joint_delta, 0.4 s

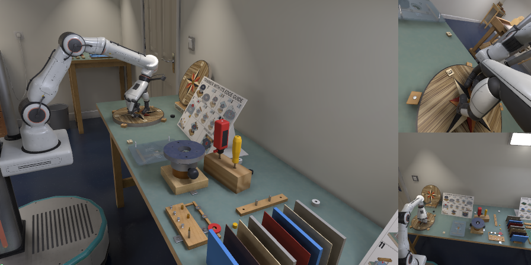R joints -8 28 84 -48 119 126, 567 26 844, 11 4 -99, -91 -40 -12, 11, tips 24 44 154, 25 90 156, 9 62 105, -14 57 93, -31 55 84. Torso joints 360. Base. Camera 141 -1448 1434, 44 80 -41, 89 -46 4

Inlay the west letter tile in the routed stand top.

R509495489487522481501t500500500i500501500m500500500r500500500l500500500 B500500500
